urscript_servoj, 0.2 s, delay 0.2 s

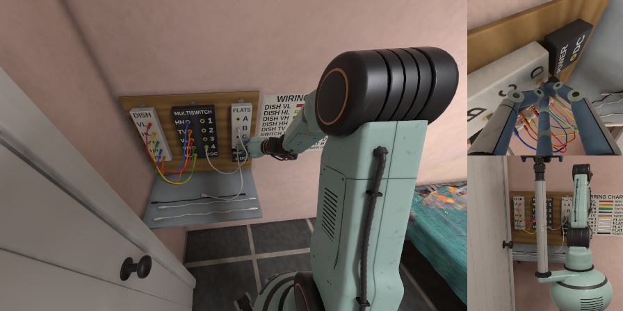R joints 26 17 124 109 46 93, 543 -87 1066, 80 34 -50, -58 65 -49, 0, tips 0 0 142, 9 4 147, -9 3 146. Torso joints 288. Base. Head -25 43. Camera 46 176 1544, 66 -31 -69, -42 -91 0
servoj([0.4519, 0.3028, 2.1609, 1.9056, 0.8014, 1.6152])
rq_move(255)
set_thumb([0.000, 0.000, 0.142])
set_index([0.009, 0.004, 0.147])
set_middle([-0.009, 0.003, 0.146])
set_torso([0.288])
set_base([0.000, 0.000, 0.0000])
set_head([-0.4339, 0.7587])

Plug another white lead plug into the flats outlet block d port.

servoj([0.4441, 0.2938, 2.1777, 1.9234, 0.7997, 1.6001])
rq_move(215)
set_thumb([0.000, 0.013, 0.133])
set_index([-0.019, -0.011, 0.125])
set_middle([0.018, -0.010, 0.125])
set_base([0.000, 0.000, -0.0001])
